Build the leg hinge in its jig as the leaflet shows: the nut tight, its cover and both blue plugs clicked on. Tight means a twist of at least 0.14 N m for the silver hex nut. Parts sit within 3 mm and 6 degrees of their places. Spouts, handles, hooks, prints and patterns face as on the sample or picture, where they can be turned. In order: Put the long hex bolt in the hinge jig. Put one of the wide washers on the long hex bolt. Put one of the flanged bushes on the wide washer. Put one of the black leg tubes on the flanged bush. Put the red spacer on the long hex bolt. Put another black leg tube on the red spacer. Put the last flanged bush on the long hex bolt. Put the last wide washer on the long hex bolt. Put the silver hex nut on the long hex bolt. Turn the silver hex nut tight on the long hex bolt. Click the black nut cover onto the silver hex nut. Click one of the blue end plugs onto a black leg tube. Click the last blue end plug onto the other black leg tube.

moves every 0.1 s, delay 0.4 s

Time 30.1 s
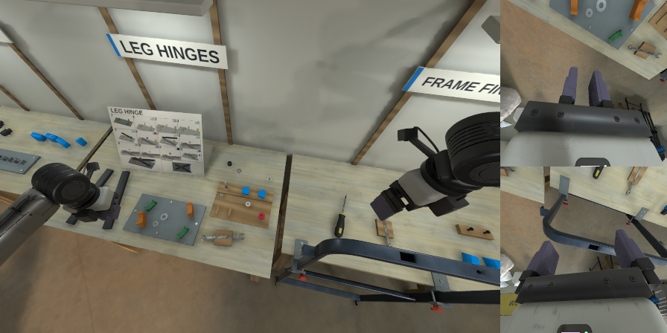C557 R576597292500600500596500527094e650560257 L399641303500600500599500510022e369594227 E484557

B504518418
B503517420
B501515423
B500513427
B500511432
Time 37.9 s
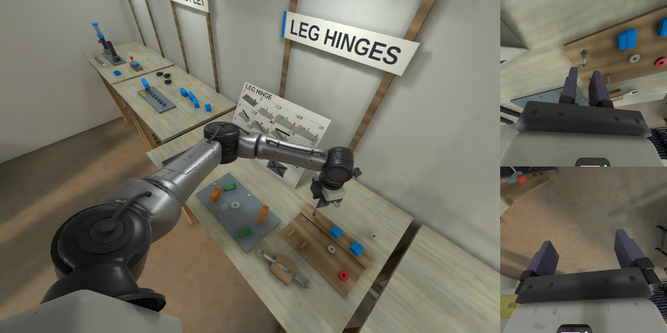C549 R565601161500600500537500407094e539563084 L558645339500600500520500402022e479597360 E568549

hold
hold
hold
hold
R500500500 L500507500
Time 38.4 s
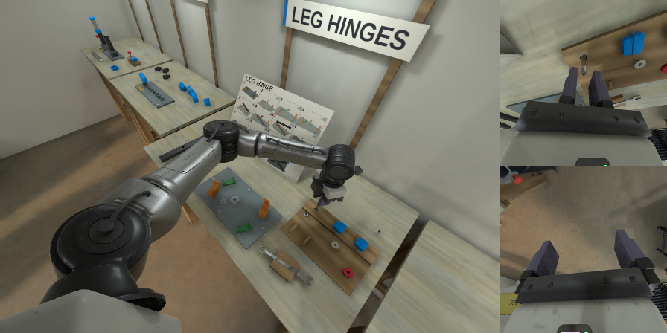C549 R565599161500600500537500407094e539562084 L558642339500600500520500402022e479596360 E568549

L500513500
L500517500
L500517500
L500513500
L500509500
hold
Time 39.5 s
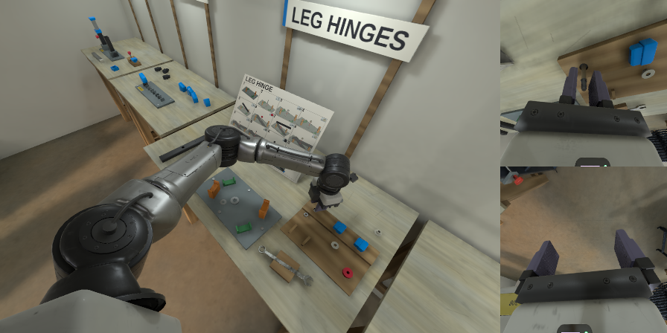C549 R565599161500600500537500407094e539562084 L558651339500600500521500402022e479600359 E568549

hold
hold
hold
hold
hold
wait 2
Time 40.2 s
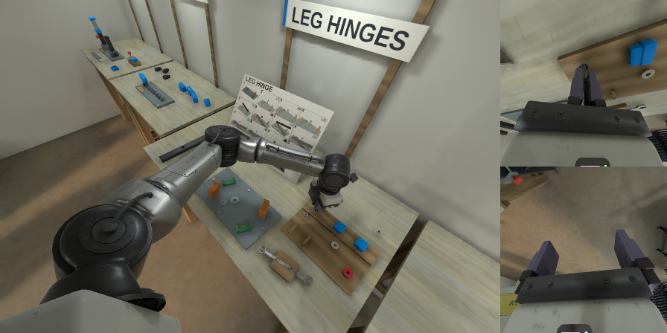C549 R565599161500600500537500407094e539562084 L558651339500600500521500402006e479600359 E568549

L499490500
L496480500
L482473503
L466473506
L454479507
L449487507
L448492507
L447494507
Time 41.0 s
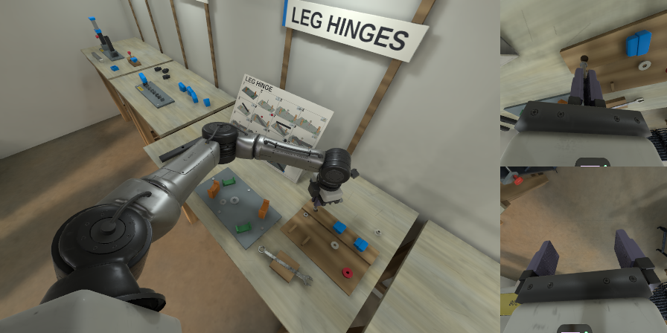C549 R565599161500600500537500407094e539562084 L555644339500600500520500402006e476597361 E568549

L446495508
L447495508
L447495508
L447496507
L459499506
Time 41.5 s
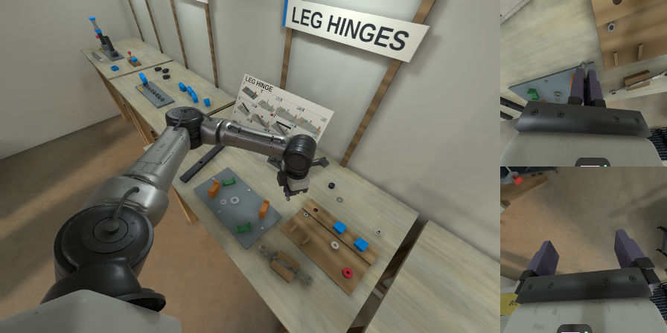C549 R565599161500600500537500407094e539562084 L529637343500600500520500402006e450589367 E568549

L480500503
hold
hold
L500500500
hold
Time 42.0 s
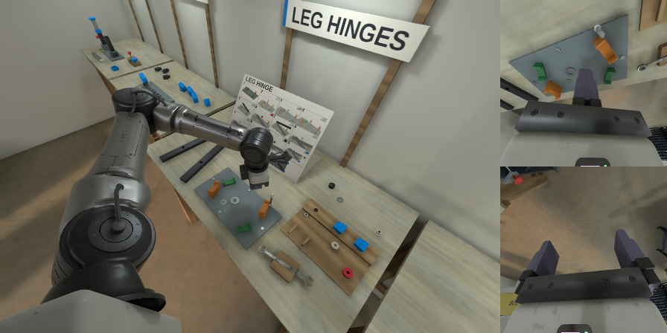C549 R565599161500600500537500407094e539562084 L502635347500600500520500402000e424574365 E568549

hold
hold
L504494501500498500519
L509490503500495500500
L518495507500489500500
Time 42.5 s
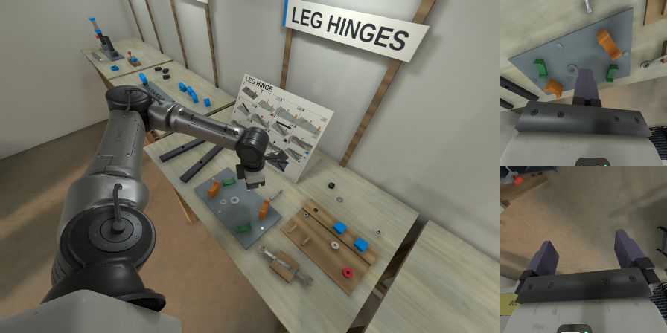C549 R565599161500600500537500407094e539562084 L501635347500600500520500402000e423573364 E568549

L526504511500484500500
L530510512500482500500
L530515512500482500500
L530522512501481500500
L528529511501482500500
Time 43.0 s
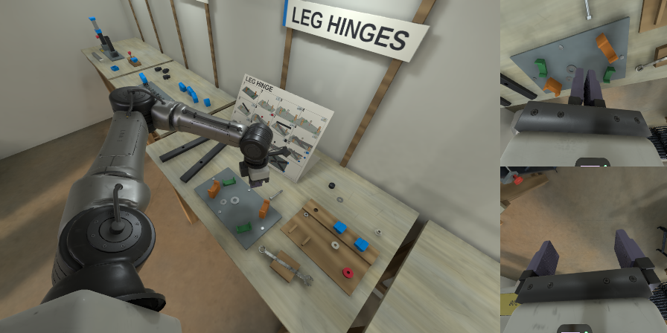C549 R565599161500600500537500407094e539562084 L505632348500600500528500404010e426575365 E568549

L522534509500486500500
L515537506500491499500
L507531503
L502522501501498500500
L500511500
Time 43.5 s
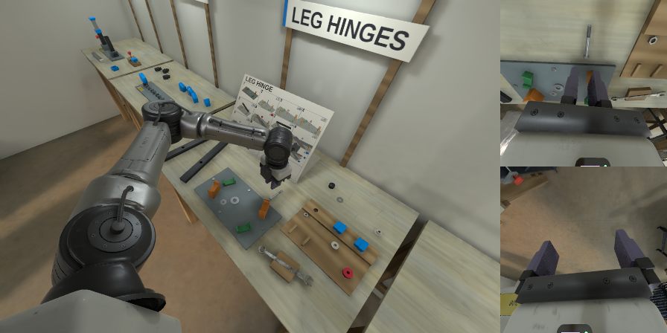C549 R565599161500600500537500407094e539562084 L520642355499600500558500419019e440586367 E568549

L500504500500500500500
hold
hold
L498508500500502500500
L498517500500503500500
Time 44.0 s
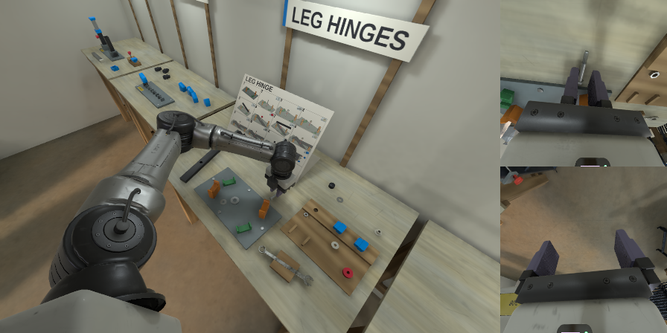C549 R565599161500600500537500407094e539562084 L525656356500600500566500425019e445593366 E568549

L498519500
L499514500
L500508500
hold
hold
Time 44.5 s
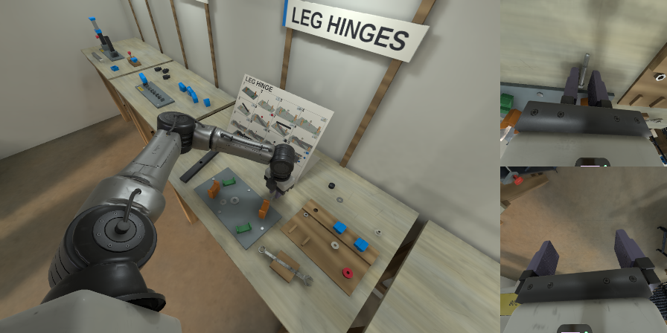C549 R565599161500600500537500407094e539562084 L524659356500600500564500423019e445594365 E568549

L500500500500500500481
hold
hold
hold
hold
hold
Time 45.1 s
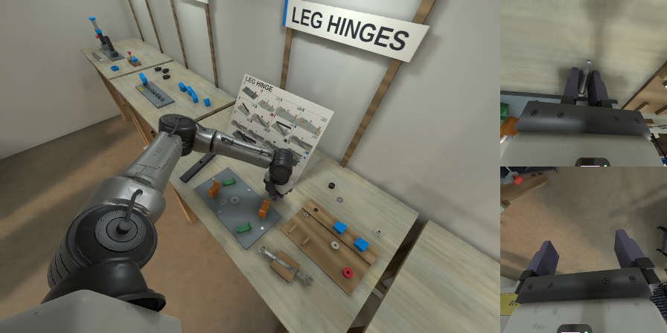C549 R565599161500600500537500407094e539562084 L524663356500600500563500423019e446595365 E568549

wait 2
L501494500500502500500
L501489500500505500500
L501491500500509500500
L501496499500513500500
L502499499500516500500
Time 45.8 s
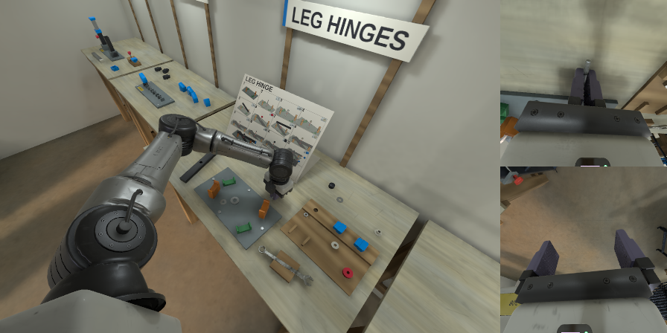C549 R565599161500600500537500407094e539562084 L524663356500600500563500423006e446595365 E568549

L502500499500517500500
L502500500500517500500e502496501
L501499500500517500500
L502499500500518500500
L502500499500518500500
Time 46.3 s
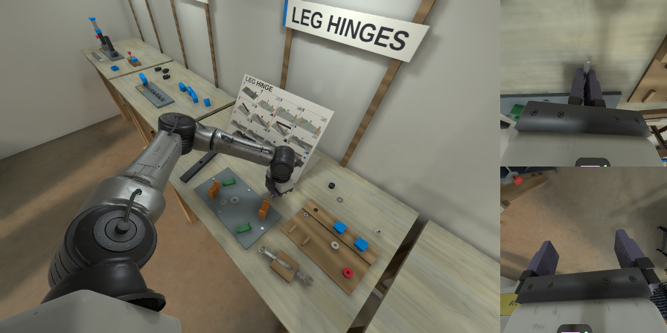C549 R565599161500600500537500407094e539562084 L525660356500600500545500411006e446594365 E568549

L502499498500518500500
L501500499500516500500
L501502500500512500500
L501506500500507500500
L500508500
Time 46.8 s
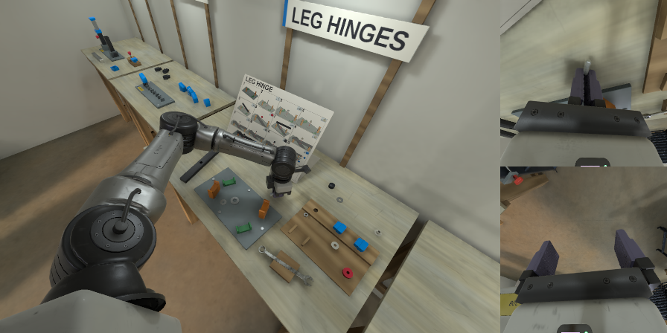C549 R565599161500600500537500407094e539562084 L525660356500600500514500401006e447593366 E568549

L500508500
L500505500
L500502500
hold
hold
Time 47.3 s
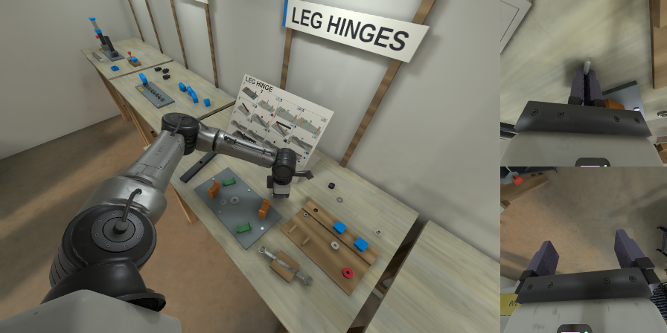C549 R565599161500600500537500407094e539562084 L526662356500600500499500400006e448594365 E568549

L500500500500500500513
hold
L500499500
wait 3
L500495500
L500486500500500501500
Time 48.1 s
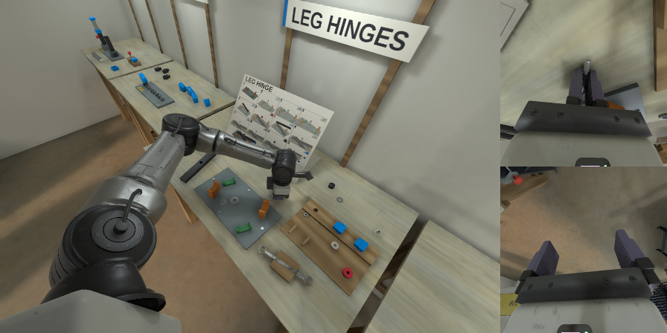C549 R565599161500600500537500407094e539562084 L526663355500600500499500400014e448595365 E568549

L500483501500500507500
L501487501500500517500
L503492499500500525500
L504493498500500528500
L504492499500500530500e547505492
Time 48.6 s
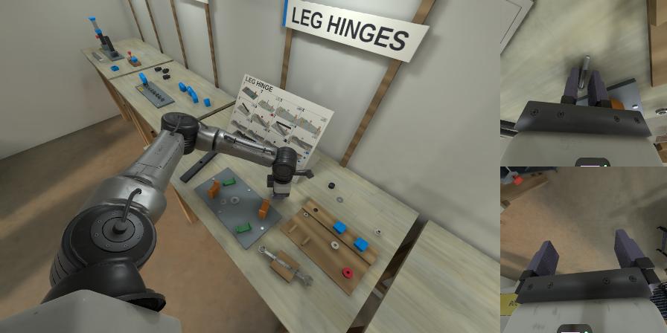C549 R565599161500600500537500407094e539562084 L526659355498600500499500400019e448594366 E568549

L503491500501501531500e551497491
L503490500501501529500e548492490
L503492500501500524500e543483491
L502496500500500518500e536481492
L501499501500500511500e524486494
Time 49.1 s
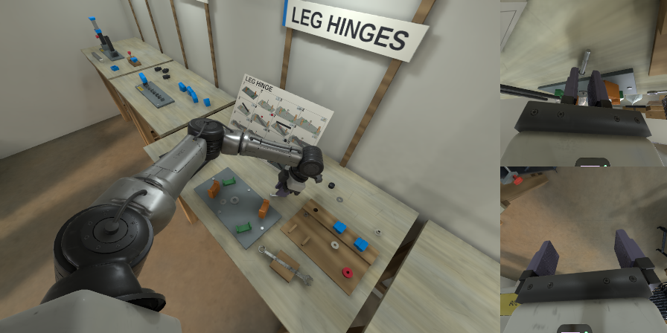C549 R565599161500600500537500407094e539562084 L527654355453588500499499400019e466597363 E568549

L500501500500500506500
hold
hold
hold
hold
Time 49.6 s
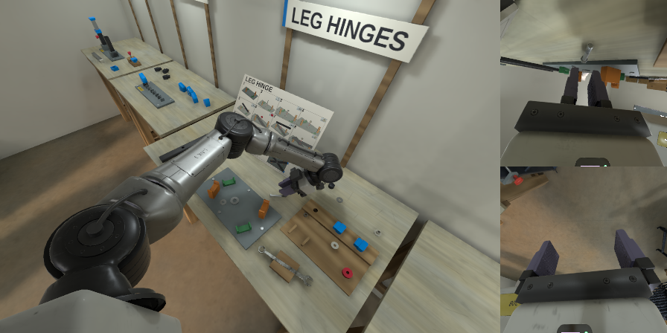C549 R565599161500600500537500407094e539562084 L528652356426567501499500400019e486590359 E568549

L500510500e503497499
L500519500e509498496
L500519500e508500496
L500513500e506501497
L500508500
L500502500
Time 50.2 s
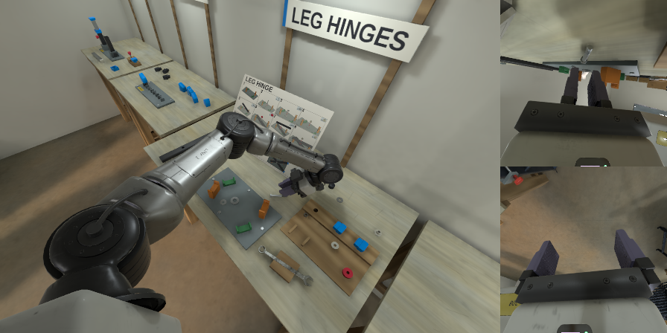C549 R565599161500600500537500407094e539562084 L528653355425567501499500400019e488589358 E568549

hold
L500500500500500499481
hold
hold
hold
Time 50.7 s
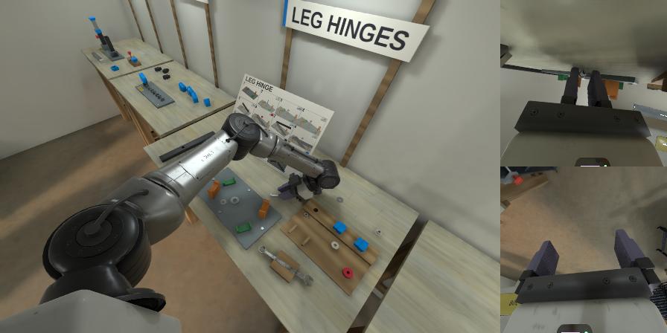C549 R565599161500600500537500407094e539562084 L528659355425567501499500400019e491590357 E568549

hold
hold
hold
hold
hold
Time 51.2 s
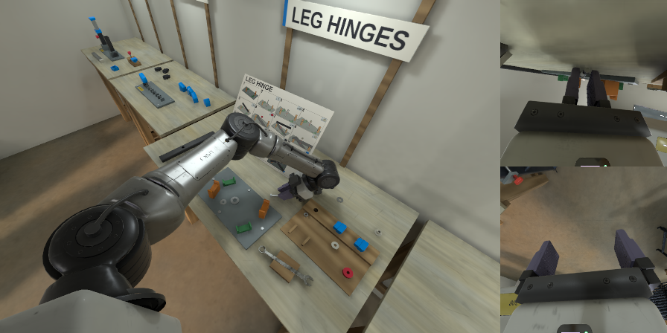C549 R565599161500600500537500407094e539562084 L528659355426567501499500400012e490590357 E568549

hold
L499490500500501500500e498489503
L497481500500502497500e494479507
L491479501500505490500e478476514
L483484502499509483500
L475490501497512476500
L472492500495514472500
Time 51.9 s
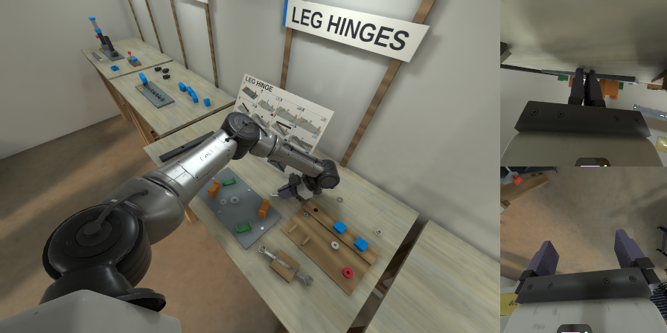C549 R565599161500600500537500407094e539562084 L528658355426567501498500400006e490588357 E568549

L471493499493515471500
L473493498492515471500
L473492497490515471500
L471492496489516471500
L471491496487516472500
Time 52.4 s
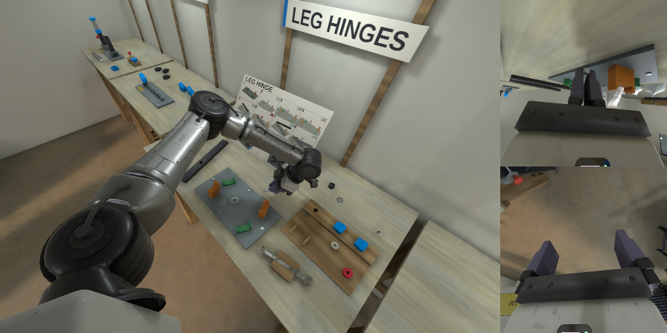C549 R565599161500600500537500407094e539562084 L518651356454588509481500402006e466578367 E568549

L471491496485516473500
L471490496483515474500
L471490496482515475500
L472490496482514477500e456498475
Re500500500 L474492496484513480500e466504478
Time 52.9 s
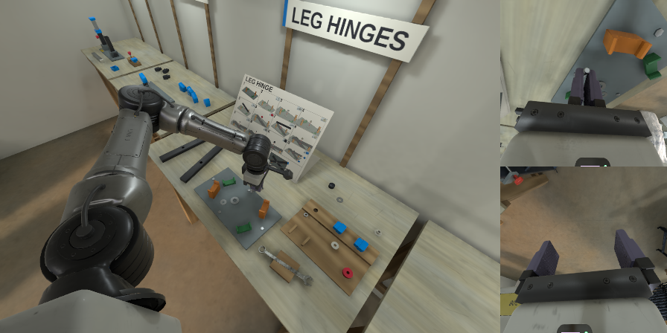C549 R565599161500600500537500407094e539562084 L504646354506600497453500412006e424574365 E568549

L479496496486511484500
L484501497488509488500
L490507498492506492500
L496511499
L499509499
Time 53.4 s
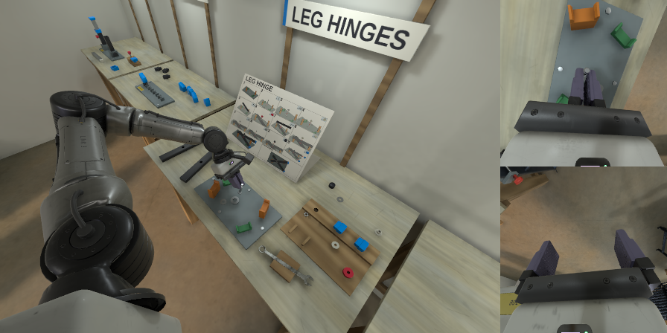C549 R565599161500600500537500407094e539562084 L489641352541583462432500427006e396571352 E568549

L500504500500501500500
hold
hold
L500509499500499500500
L500517499
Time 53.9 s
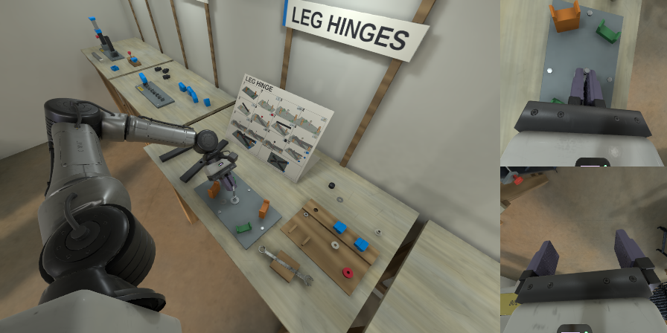C549 R565599161500600500537500407094e539562084 L484644351547571448426500433006e394574350 E568549

L500517499
L500511500
L500506501
hold
L500501500
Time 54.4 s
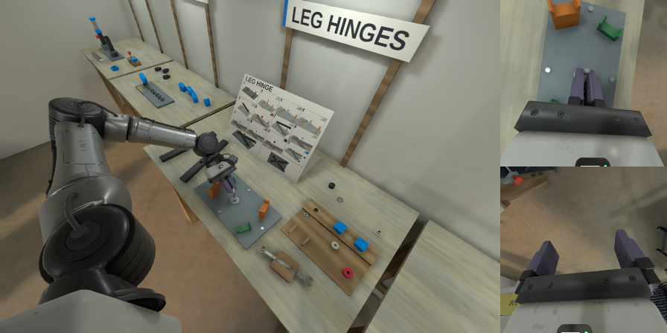C549 R565599161500600500537500407094e539562084 L484648351547571448426500433006e395574351 E568549

hold
L500500500500500500500
hold
hold
hold
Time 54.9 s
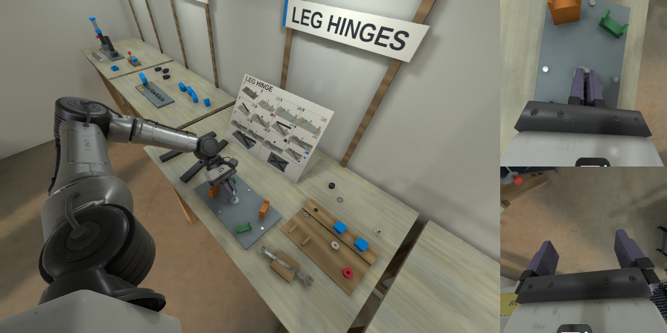C549 R565599161500600500537500407094e539562084 L484651351547571448426500433006e397574352 E568549

L500500500500500500516
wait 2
L500500500501499501500
hold
L500500500500500500500
L500499500500500500512
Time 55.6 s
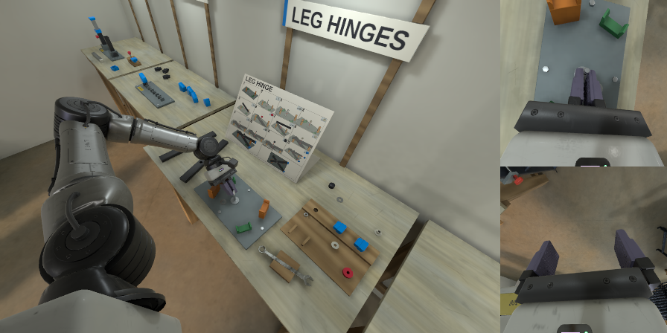C549 R565599161500600500537500407094e539562084 L484651351548571448426500433006e396574352 E568549

L500493500500500500500
L500484500
L499478500502497503500
L497477499506491506500
L495484498510485510500
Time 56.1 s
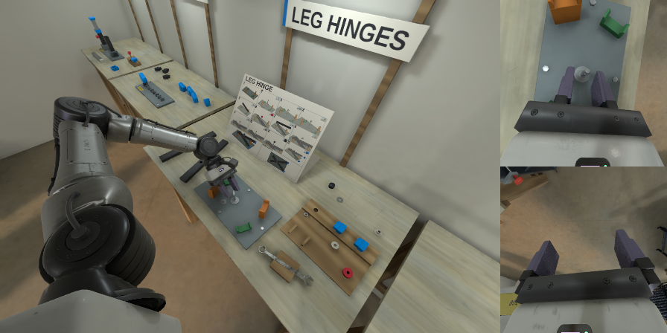C549 R565599161500600500537500407094e539562084 L484650351547572449427500432034e396574352 E568549

L493494498512481515500
L492501498512479518500e499483498
L492503498511478519500e502489501
L491503498510477520500
L490504498508477521500
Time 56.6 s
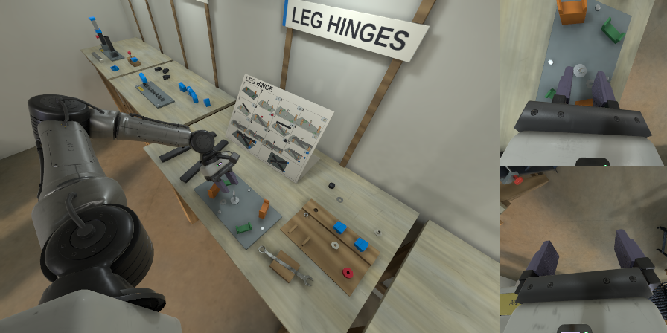C549 R565599161500600500537500407094e539562084 L482641350546581464438500422034e390570347 E568549

L491506498506479520500
L492509497505481518500
L493514497503485515500
L494519497501488512500
L496520498500493507500
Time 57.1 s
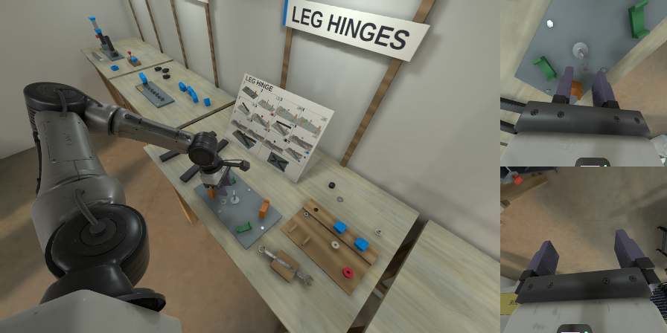C549 R565599161500600500537500407094e539562084 L477642349521598494473500404034e392564349 E568549

L499517499500497503500
L499511500
hold
L500500500
hold
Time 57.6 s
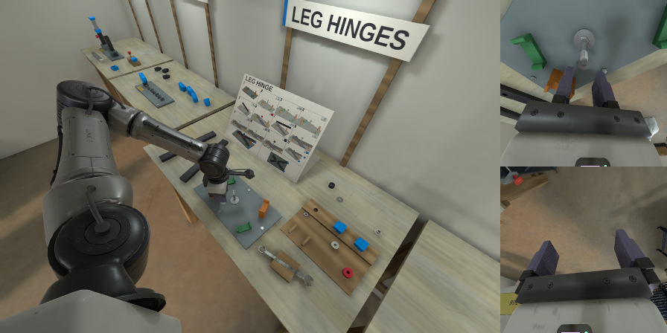C549 R565599161500600500537500407094e539562084 L474651348500600500494500400034e402566355 E568549

hold
hold
L500502500500504500500
L499504501500509500500
L498505501500513500500
L498506502500517500500
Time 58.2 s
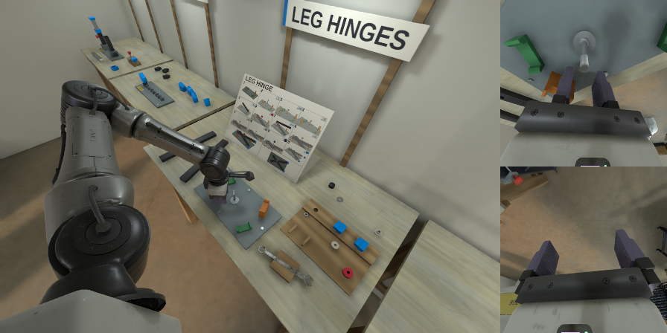C549 R565599161500600500537500407094e539562084 L474653348500600500495500400034e403567356 E568549

L498507502500519500500
L498507501500519500500
L498506501500518500500
L498506502500516500500
L498505501500512500500
